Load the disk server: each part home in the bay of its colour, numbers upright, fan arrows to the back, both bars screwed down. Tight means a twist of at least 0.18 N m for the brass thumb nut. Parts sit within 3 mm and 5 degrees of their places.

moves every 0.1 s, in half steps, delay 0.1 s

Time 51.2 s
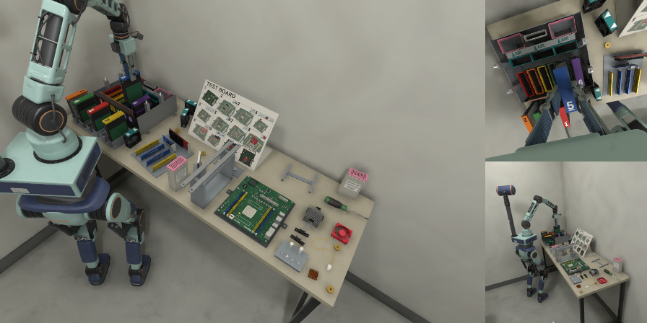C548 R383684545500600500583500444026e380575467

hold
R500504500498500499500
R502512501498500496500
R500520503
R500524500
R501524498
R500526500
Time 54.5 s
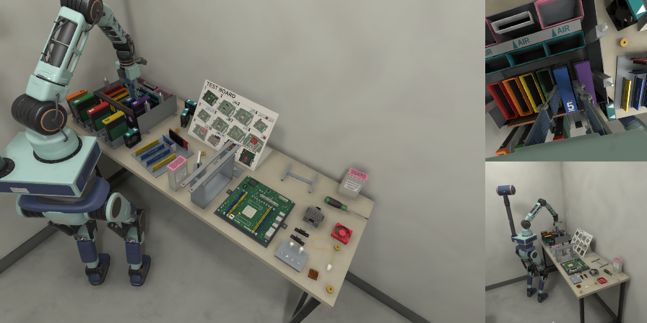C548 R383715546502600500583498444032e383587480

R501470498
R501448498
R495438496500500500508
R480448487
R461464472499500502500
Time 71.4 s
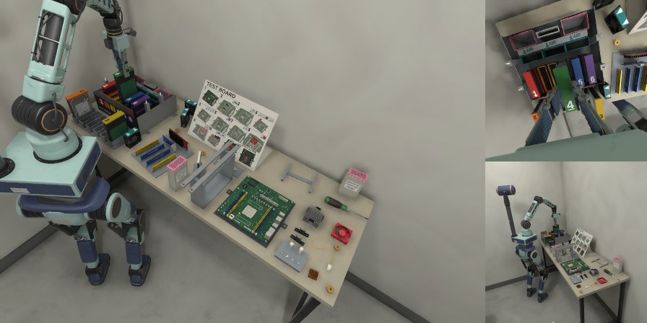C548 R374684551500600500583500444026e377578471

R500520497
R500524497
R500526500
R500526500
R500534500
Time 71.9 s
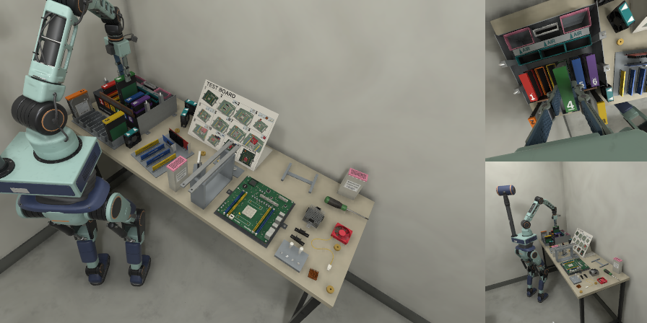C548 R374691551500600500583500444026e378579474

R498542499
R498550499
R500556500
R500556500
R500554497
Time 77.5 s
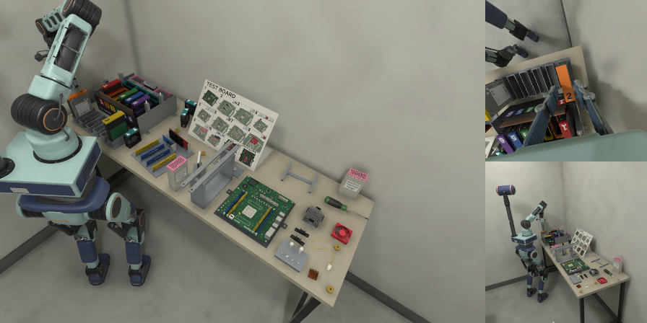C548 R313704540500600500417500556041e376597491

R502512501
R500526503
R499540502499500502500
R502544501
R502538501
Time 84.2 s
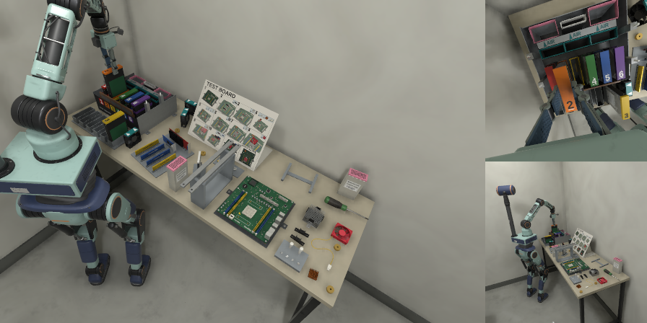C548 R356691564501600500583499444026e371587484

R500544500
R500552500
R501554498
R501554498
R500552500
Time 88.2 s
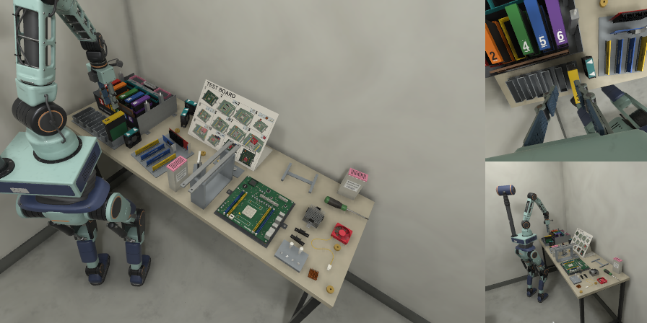C548 R368700508501600501583500444041e371565450

R506512477499500502500
R501518493
R500514500
hold
hold
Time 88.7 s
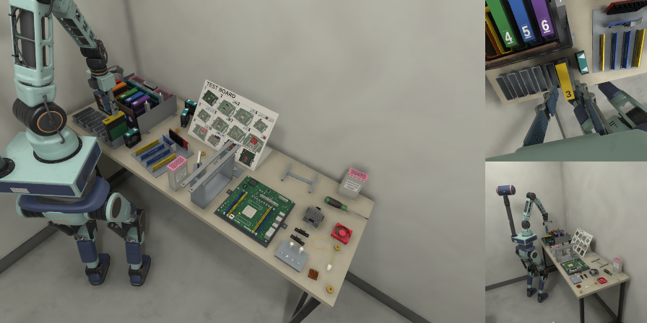C548 R370703502500600500583500444041e371564448

R500500500
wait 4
R502500501
hold
hold
hold
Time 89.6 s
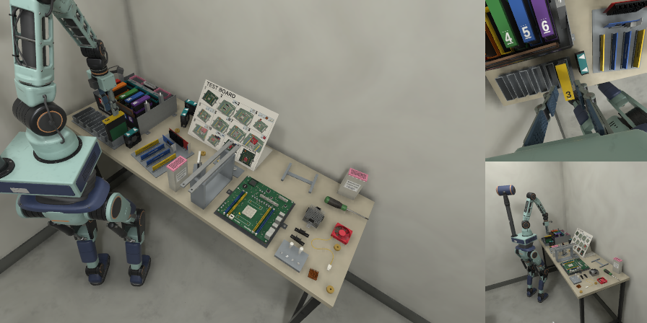C548 R370703502500600500583500444041e372564448

R499514502
R499530502
R500542503498502499500
R500546503
R499538502e515518532
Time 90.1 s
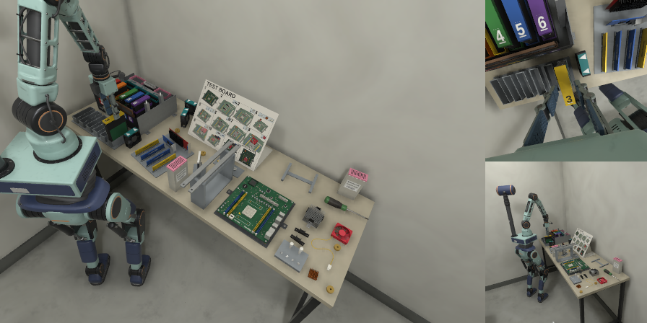C548 R370710502500600499583499444041e373566453

R500526500
R501512498
hold
hold
R500500500500500500476
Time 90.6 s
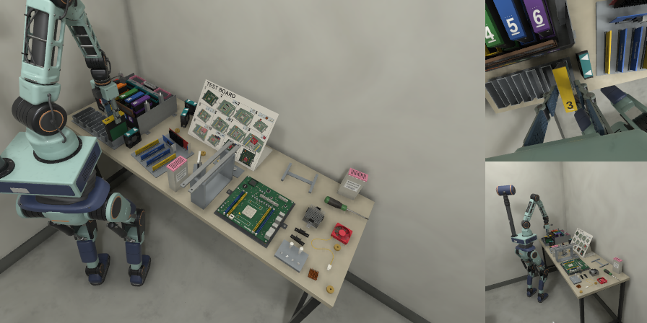C548 R370715502500600500583499444041e376569459

hold
hold
hold
hold
hold
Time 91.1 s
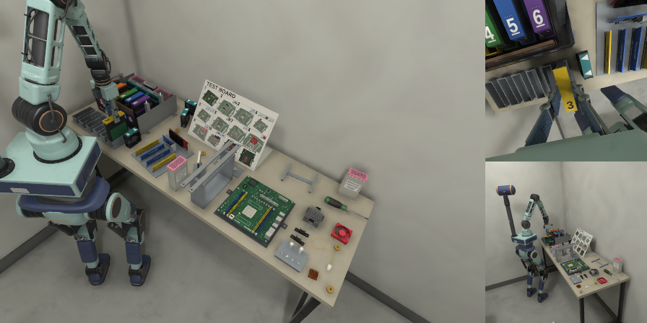C548 R370715502500600500583499444026e376569459

hold
hold
R500486500
R500468500
R499440502
R499416502
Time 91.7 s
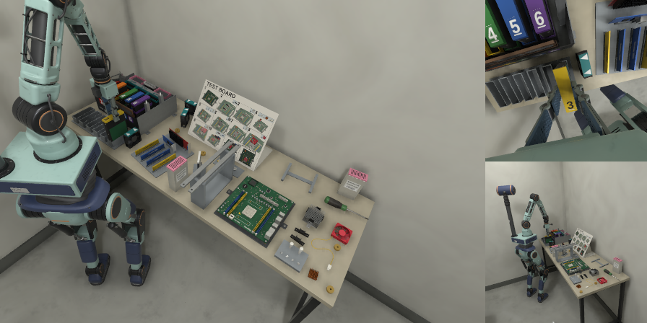C548 R370712502500600499583499444026e375568456

R500392503
R501382508
R498388529
R495400552
R493424581
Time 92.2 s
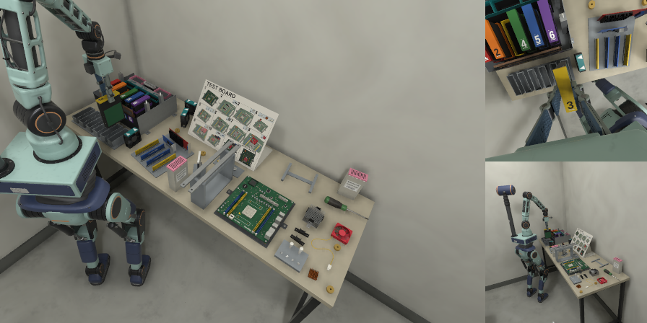C548 R370685505500600499583499444026e365560437

R491448602
R491472615
R490486619
R490496617503500502500e537546590
R491498612e529550586
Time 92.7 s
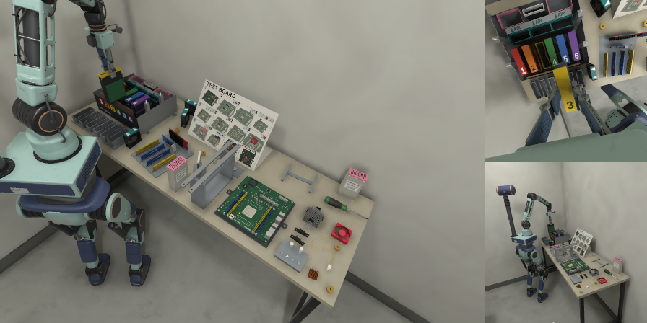C548 R367672532501600498583498444026e372566454

R492498595e515546572
R492498578
R496506550
R499518527
R499536512
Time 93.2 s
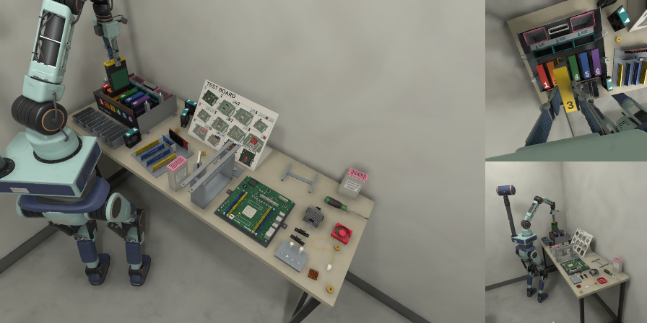C548 R365674556500600499583499444026e376579473

R500548503
R500540500
R501524498
R500508497
R498500499
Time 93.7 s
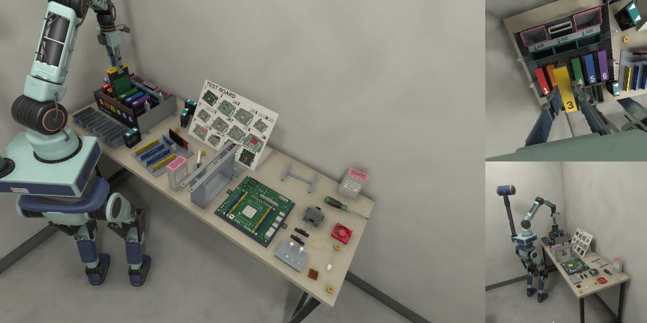C548 R365684558500600499583500444026e377582477

hold
hold
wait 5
R500502500500500497500
R500512500
R498520499
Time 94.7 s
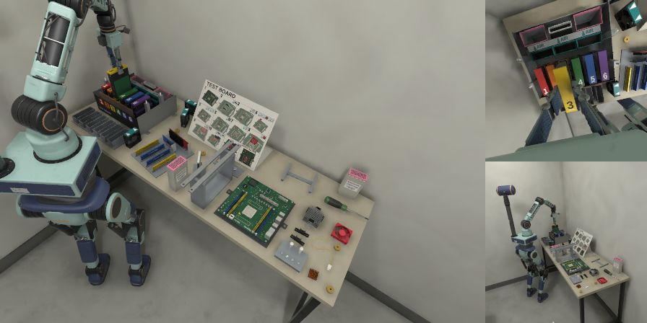C548 R365685558500600499583499444026e376582478

R501522498
R500524500
R500526500
R500534500
R501544498
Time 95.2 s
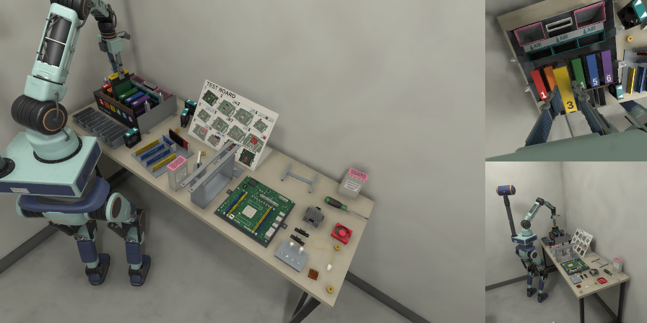C548 R365692558501600499583499444026e376585480

R500552500e511522519
R498554499
R500556497
R500552500
R500538500
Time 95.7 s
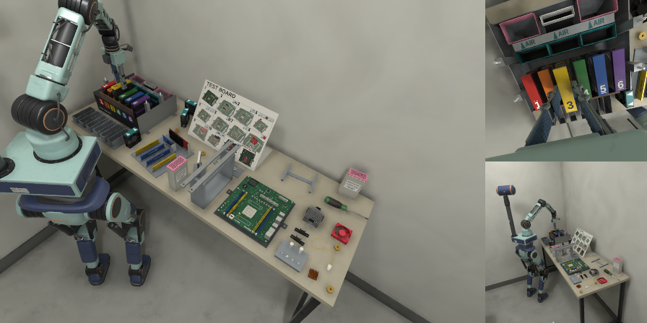C548 R365708558501600499583499444026e378591485

R501528498
R501522498
R500522497
R498528499
R500536500
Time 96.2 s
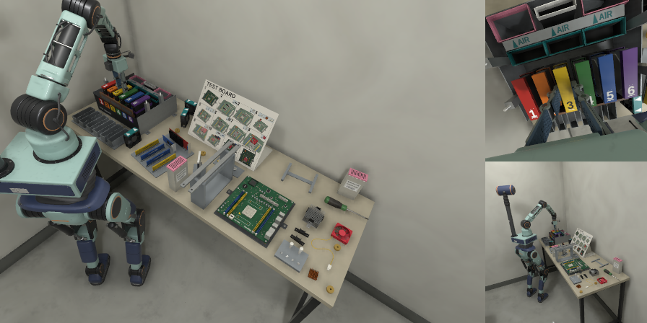C548 R365715558501600500583499444026e378594488

R501536498
hold
hold
R498522499
R498512499
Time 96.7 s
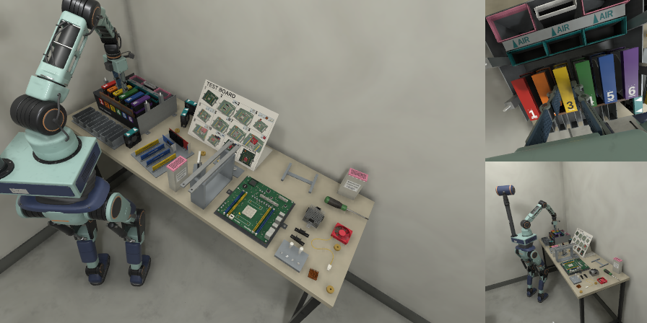C548 R365715558500600500583500444026e378594489

R498504499
R500500500498500499510
R500500500498500499507
hold
hold
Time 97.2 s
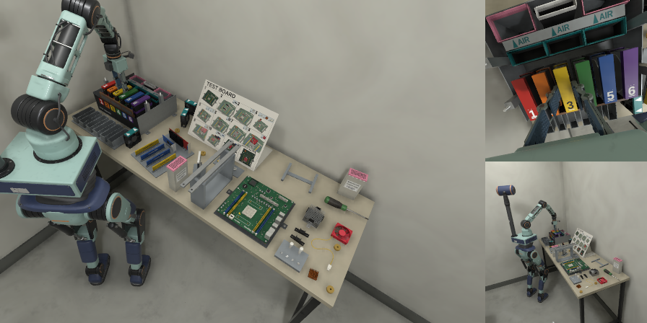C548 R365715558501600500583499444031e378594488

hold
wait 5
R500486500
R500468500
R500448500
R499438494502500501509
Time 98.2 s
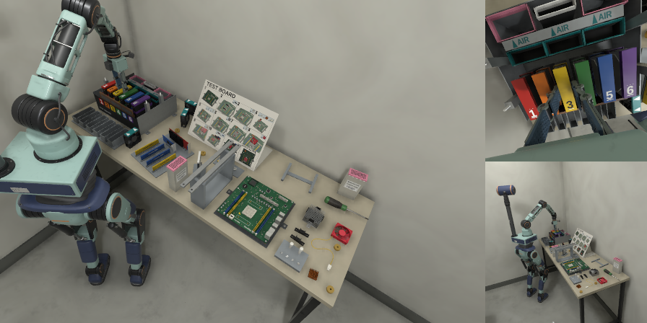C548 R365713558501600499583499444032e377593487

R508466476e509474472
R519486454e516470464
R530496422e517458450
R537498397500498500500e516448434
R543504384
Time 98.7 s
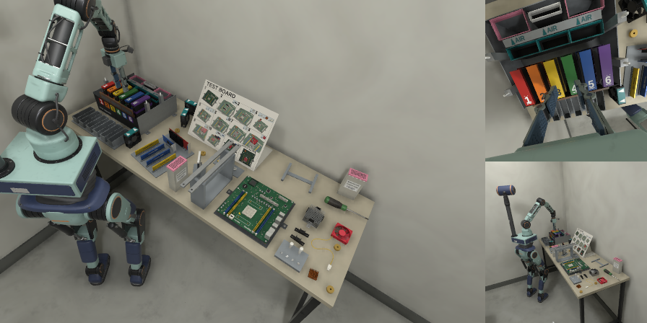C548 R369704548501600500583499444042e380583477

R545508380499498502500
R546512383497498500500
R546518383498496499500
R542530388
R539542396
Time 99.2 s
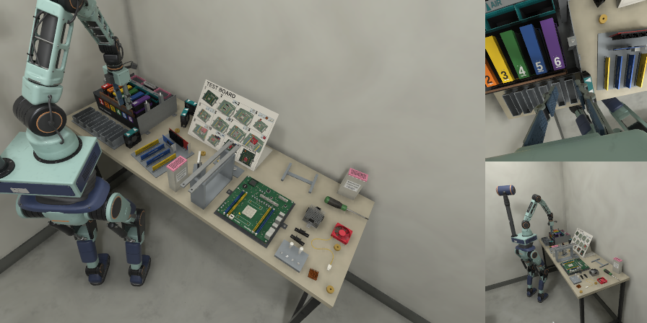C548 R381707515501600501584500446042e382571458

R529554424
R516558457497498500500
R506548482
R502532494e514518524
R500514500
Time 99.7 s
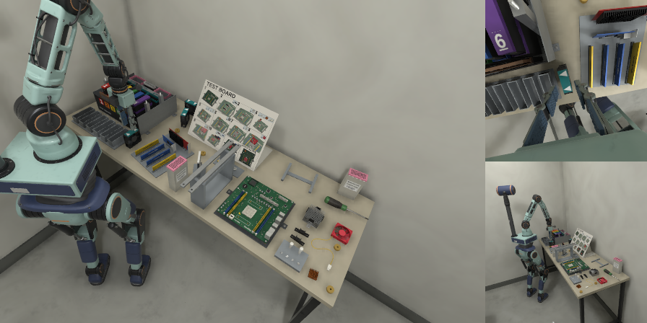C548 R387720498500600500585500447042e386572458

hold
hold
hold
hold
hold
R500512503
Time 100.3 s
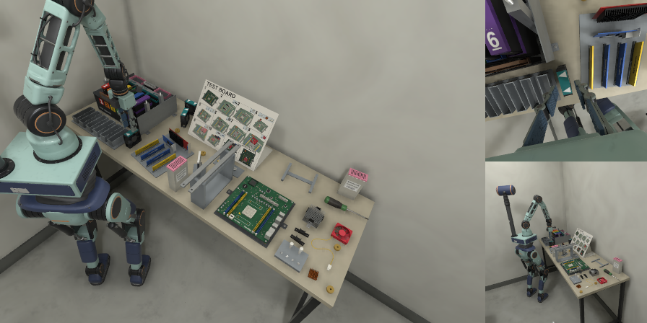C548 R387722498500600500585499447042e387573459

R498526506
R498538503500502500500
R499544502
R500536500
R500524500
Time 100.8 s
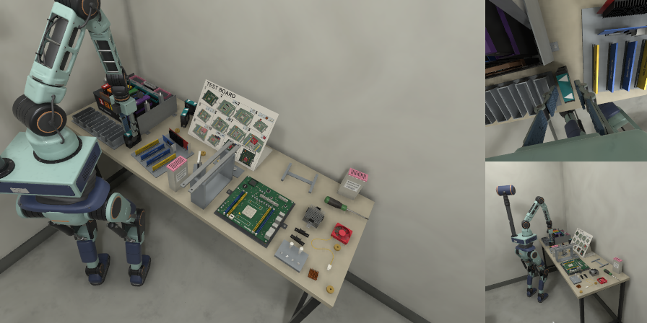C548 R387731498500600499584500446042e388578467

R500510500
hold
hold
R500500500500500500473
hold
hold
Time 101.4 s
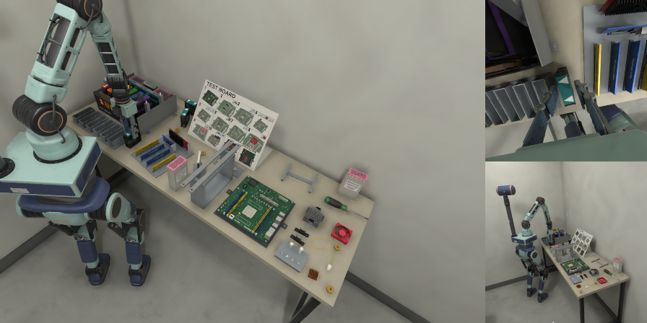C548 R387733498500600500584500446041e387580470

hold
hold
hold
hold
hold
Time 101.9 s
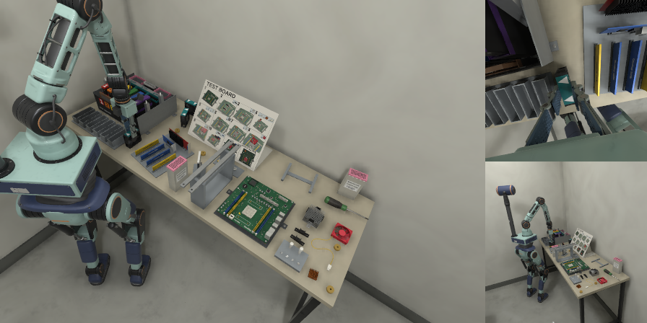C548 R387733498500600500584500446024e387580470

R500486500
R500466500
R500440500
R500416500
R500394500
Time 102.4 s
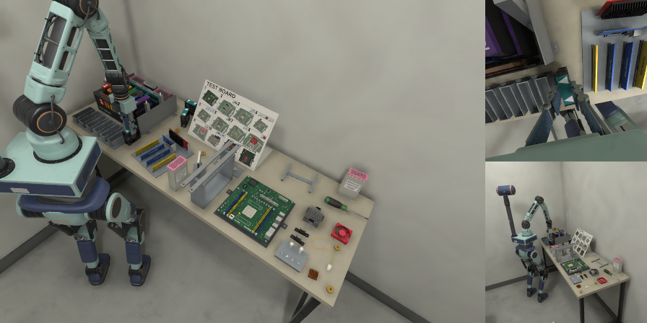C548 R387726499501600500584499446024e387576463

R499384502500502503500
R495382513500516503500
R492390529499530502500
R486410557499540502500
R478426584499548502500e496502515
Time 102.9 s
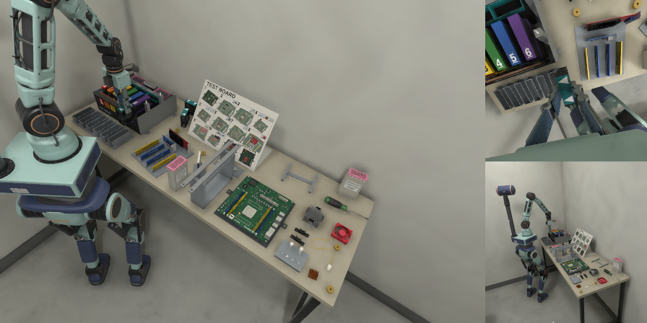C548 R386695501500600500578500437024e375563441

R473452603500554500500
R471470615500558500500
R469486618500560500500
R470494619503562500500
R470500616503564500500
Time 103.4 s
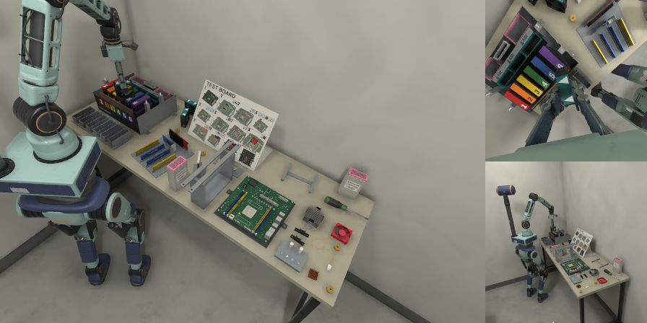C548 R379683529500600498536498407024e377568455

R469500618503564500500e495552588
R469502621503562500500e487560589
R470502619503560500500e478566587
R469500618504556498500e472574585
R473502613504550498500
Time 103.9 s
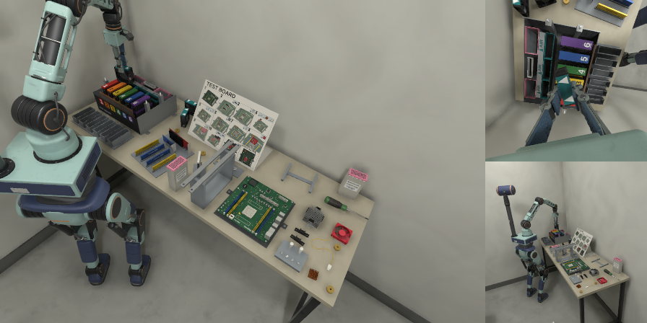C548 R370682562500600498477498403024e374584480

R475508597503540500500
R480516581503530500500
R489534550503520500500
R496552522503512500500
R501562508
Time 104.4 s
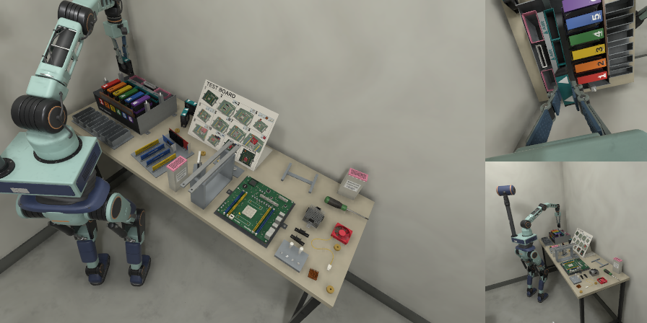C548 R364687585500600499445499416024e366607499

R500564503
R500552500
R500528500
R501512498
hold
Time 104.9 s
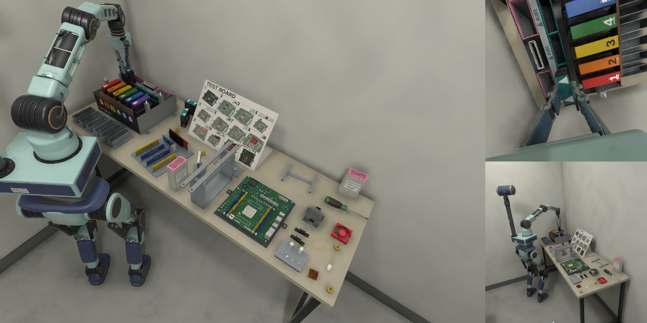C548 R364701587500600500444500417024e366611501

hold
hold
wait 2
R502508501
R502516501
R502524501499502502500
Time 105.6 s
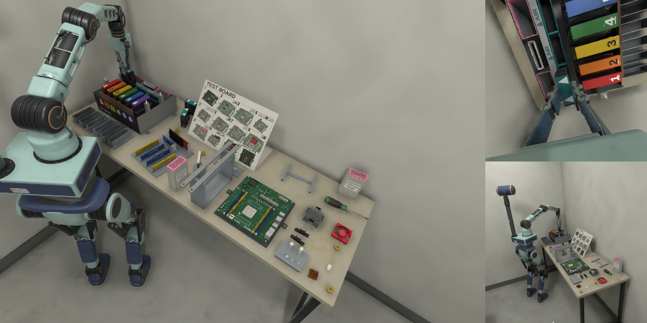C548 R364702587500600500444500417024e366612501

R500526500
R500530500500500500500
R500530500
R500530500
R500530500
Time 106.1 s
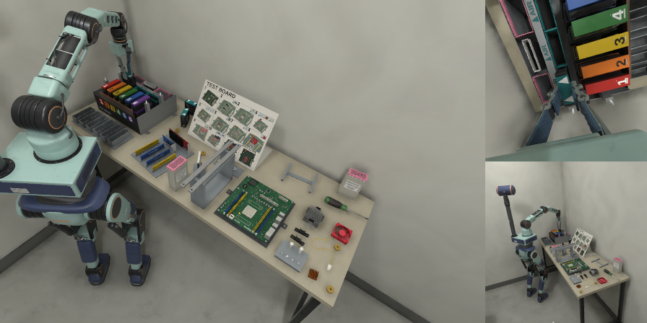C548 R364710587500600500443499418024e366615503

R500530500
R500528500
R500530500
R500536500
R500538500
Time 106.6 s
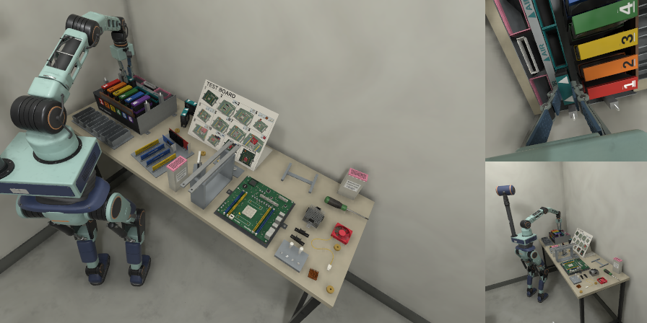C548 R364714587500600500443500418024e366618504

hold
hold
R500544500
R501548498
R501550498
hold
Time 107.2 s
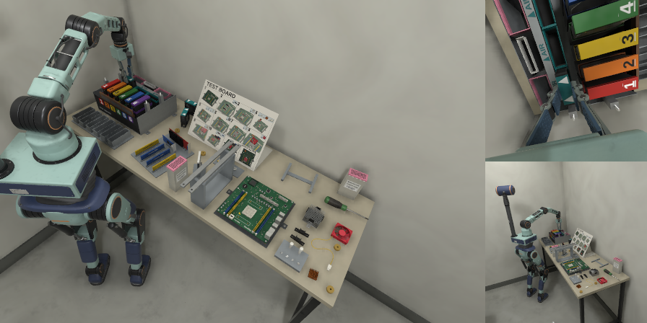C548 R364714587500600500443500418024e366619504

hold
R500534500e510506500
R500518500
R501510498
R500502500498500499510
R500500500498500499509
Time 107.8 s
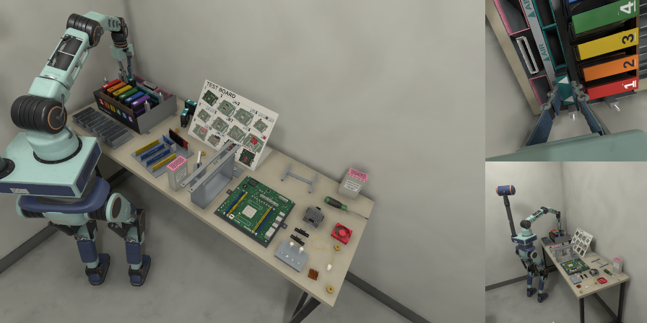C548 R364714587500600500443500418024e367617503

hold
hold
R500500500
hold
hold
hold
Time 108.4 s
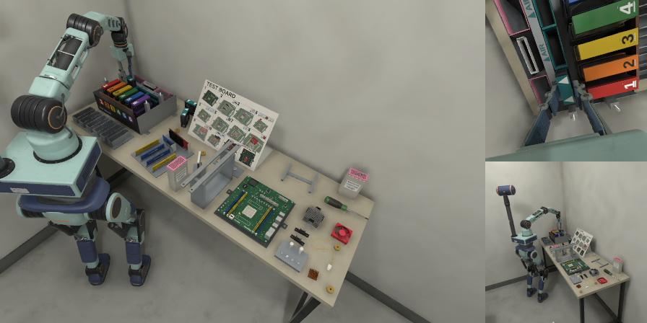C548 R364715587500600500443500418033e367618504

R500486500
R500470500
R501446498
R502430494
R507426478
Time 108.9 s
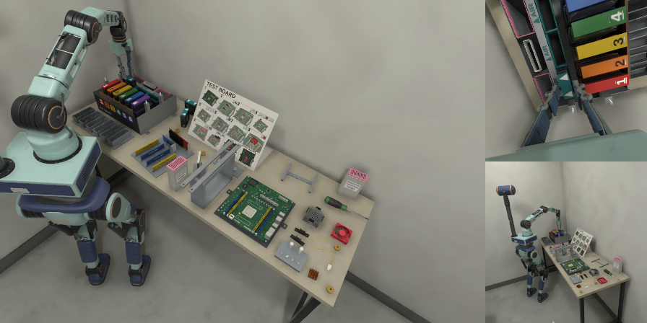C548 R364706587500600500443500418033e366614502

R517434455499500502500
R528452428
R536468406
R534484397e528414425
R535496400e526430431
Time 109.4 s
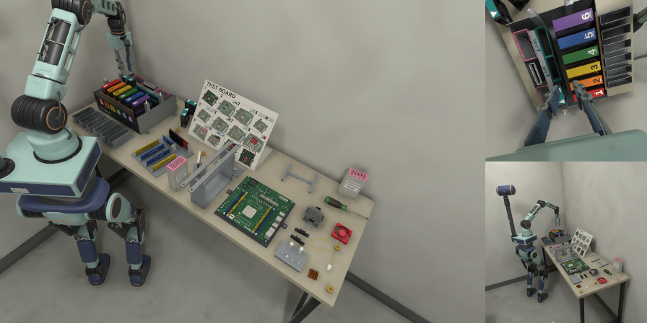C548 R371692569500600500443500418033e371593489

R531502415e516450444
R523502432
R514500455
R510500475
R504502488
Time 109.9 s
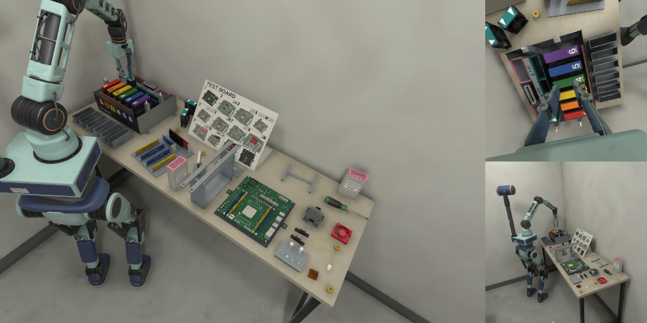C548 R378692550500600500443500418033e375579474

hold
hold
hold
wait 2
B499498499
B497495497
